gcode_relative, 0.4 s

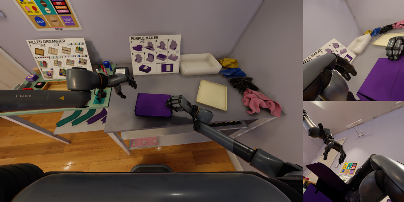R 473 -97 102, 28 87 -40, 30 31 90, 1, tips 16 30 122, 23 46 123, 6 47 124, -12 45 120. L 484 118 203, 11 -27 -96, -76 60 -26, 57, tips 17 -10 124, 27 -84 125, 6 -83 124, -16 -84 121. Base. Head 0 53. Camera 124 0 590, 61 0 -79, 0 -100 0

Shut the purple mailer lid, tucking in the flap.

T1 G91 G1 X-1.1 Y0.3 Z-4.3 A-0.1 B-2.6 C0.1 S0.0
T2 G91 G1 X-15.9 Y-60.3 Z4.3 A9.5 B0.2 C2.6 S57.1
